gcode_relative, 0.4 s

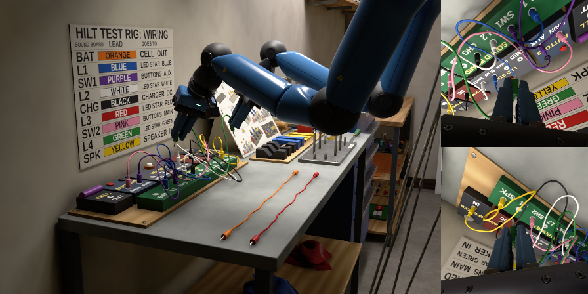R 571 -161 1010, 47 11 -87, -66 70 -27, 11. L 633 63 1012, 54 -9 -84, 64 69 33, 11. Base. Camera 43 1092 1236, 41 -89 -22, -91 -42 -1

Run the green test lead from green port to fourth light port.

T1 G91 G1 X35.3 Y14.7 Z-43.2 A14.9 B-2.0 C-6.5 S0.0
T2 G91 G1 X52.4 Y-29.7 Z-39.8 A-15.4 B0.0 C5.7 S0.0
